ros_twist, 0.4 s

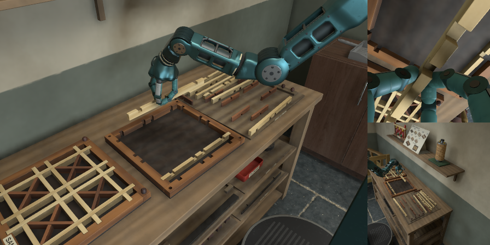R 556 286 208, 3 14 -99, -100 2 -2, 7, tips 0 -22 151, 6 3 149, -5 3 149. Base. Camera -88 831 745, 56 -57 -60, -72 -70 0

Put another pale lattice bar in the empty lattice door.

twist: {linear: {x: 0.000, y: -0.002, z: -0.107}, angular: {x: 0.00, y: 0.00, z: 0.00}}
gripper: {position: 0.007}
thumb: {thumb_x: 0.000, thumb_y: 0.000, thumb_z: 0.000}
index: {index_x: 0.000, index_y: 0.000, index_z: 0.000}
middle: {middle_x: 0.000, middle_y: 0.000, middle_z: 0.000}
cmd_vel: {linear: {x: 0.000, y: 0.000}, angular: {z: 0.000}}
